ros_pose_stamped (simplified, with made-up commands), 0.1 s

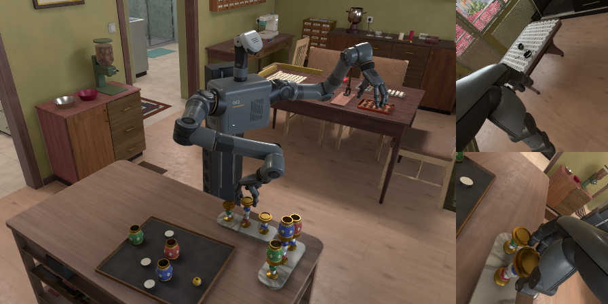R 467 -205 148, 0 0 -100, -95 -32 0, 59, tips 17 9 124, 27 84 125, 6 85 125, -13 40 67. L 423 462 449, 0 0 -100, -100 0 0, 96, tips 17 13 122, 29 -106 123, 6 -107 125, -18 -107 121. Camera 1442 -857 1020, -76 43 -49, 49 87 2
right_pose: {position: {x: 0.4672, y: -0.2049, z: 0.1479}, orientation: {x: -0.812, y: 0.584, z: 0.001, w: 0.001}}
right_gripper: {position: 0.0588}
right_thumb: {thumb_x: 0.0167, thumb_y: 0.0091, thumb_z: 0.1237}
right_index: {index_x: 0.0269, index_y: 0.0840, index_z: 0.1249}
right_middle: {middle_x: 0.0056, middle_y: 0.0848, middle_z: 0.1252}
right_ring: {ring_x: -0.0131, ring_y: 0.0399, ring_z: 0.0669}
left_pose: {position: {x: 0.4225, y: 0.4621, z: 0.4487}, orientation: {x: 0.707, y: -0.707, z: 0.000, w: 0.000}}
left_gripper: {position: 0.0960}
left_thumb: {thumb_x: 0.0168, thumb_y: 0.0126, thumb_z: 0.1220}
left_index: {index_x: 0.0291, index_y: -0.1060, index_z: 0.1235}
left_middle: {middle_x: 0.0056, middle_y: -0.1069, middle_z: 0.1246}
left_ring: {ring_x: -0.0180, ring_y: -0.1070, ring_z: 0.1210}

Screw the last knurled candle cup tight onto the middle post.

right_pose: {position: {x: 0.4673, y: -0.2048, z: 0.1480}, orientation: {x: -0.809, y: 0.587, z: 0.001, w: 0.001}}
right_gripper: {position: 0.0523}
right_thumb: {thumb_x: 0.0167, thumb_y: 0.0141, thumb_z: 0.1237}
right_index: {index_x: 0.0269, index_y: 0.0790, index_z: 0.1249}
right_middle: {middle_x: 0.0056, middle_y: 0.0788, middle_z: 0.1252}
right_ring: {ring_x: -0.0133, ring_y: 0.0399, ring_z: 0.0662}
left_pose: {position: {x: 0.4226, y: 0.4620, z: 0.4487}, orientation: {x: 0.707, y: -0.707, z: 0.000, w: 0.000}}
